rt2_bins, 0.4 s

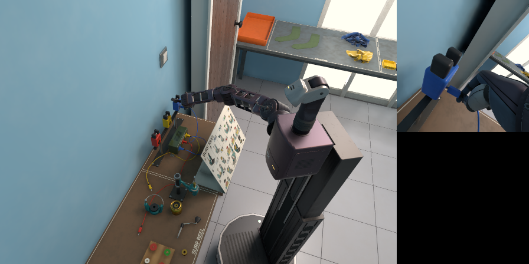R 370 -665 159, 17 -10 -98, -49 -87 1, 0, tips 7 46 97, 16 35 101, 5 38 52, -9 36 47, -18 35 43. Base. Camera 534 603 1373, -13 -65 -74, -99 17 2

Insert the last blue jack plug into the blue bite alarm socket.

0 126 128 126 128 128 128 255 125 98 143 122 157 145 128 127 134 128 127 133 128 127 132 128 128 128
